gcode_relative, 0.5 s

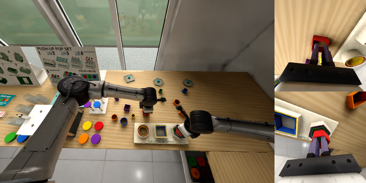R 348 -232 86, 1 -1 -100, 57 -82 1, 9. L 462 -32 51, 0 1 -100, -99 -14 0, 13. Base. Camera 229 7 627, 54 5 -84, 10 -100 0

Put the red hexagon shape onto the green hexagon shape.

T1 G91 G1 X-0.6 Y0.9 Z-2.3 A0.0 B0.0 C0.0 S13.0
T2 G91 G1 X1.0 Y0.9 Z-1.3 A-0.3 B0.0 C0.2 S13.0
